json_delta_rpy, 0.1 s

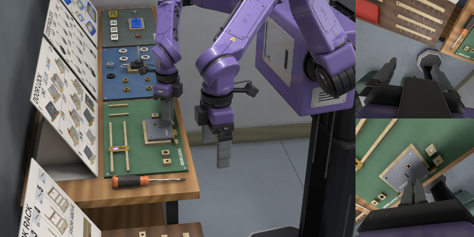R 436 -106 57, 0 0 -100, -63 -78 0, 8. L 446 381 243, 0 0 -100, 0 -100 0, 94. Base. Camera 818 1435 993, -22 -83 -51, -96 27 -1

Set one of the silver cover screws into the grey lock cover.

{"right": {"position": {"x": 0.0, "y": 0.0, "z": -3.7}, "grip": 0.00}}
